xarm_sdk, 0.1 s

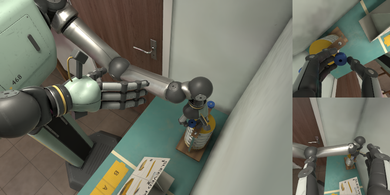R 471 0 646, 35 82 -45, 93 -33 12, 126, tips 0 -75 145, 23 74 147, 0 74 147, -23 74 147. L 677 134 300, 3 1 -100, -83 -55 -3, 31, tips 0 24 145, 23 -19 146, 0 -25 147, -23 -17 146. Base. Camera 657 -249 988, -25 53 -81, 94 35 -6
right.set_servo_cartesian([471.4, -0.2, 646.4, 164.5, -62.3, 84.2])
right.set_gripper_position(850)
right.move_thumb(0.0, -75.3, 145.1)
right.move_index(23.0, 73.6, 146.7)
right.move_middle(0.0, 73.6, 146.7)
right.move_ring(-23.0, 73.6, 146.7)
left.set_servo_cartesian([676.8, 133.8, 299.5, -178.2, -0.4, -56.3])
left.set_gripper_position(210)
left.move_thumb(0.0, 23.6, 145.4)
left.move_index(23.0, -18.6, 146.0)
left.move_middle(0.0, -25.2, 146.9)
left.move_ring(-23.0, -16.9, 145.6)
base.move(0.0, 0.0, 0.0)

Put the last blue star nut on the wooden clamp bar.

right.set_servo_cartesian([471.3, -0.3, 646.4, 164.3, -62.3, 84.3])
left.set_servo_cartesian([684.5, 124.7, 299.6, -178.8, -0.3, -56.3])
left.set_gripper_position(107)
left.move_thumb(0.0, 19.6, 144.4)
left.move_index(23.0, -18.1, 145.5)
left.move_middle(0.0, -18.1, 145.9)
left.move_ring(-23.0, -16.3, 145.6)
base.move(0.1, 0.0, 0.0)
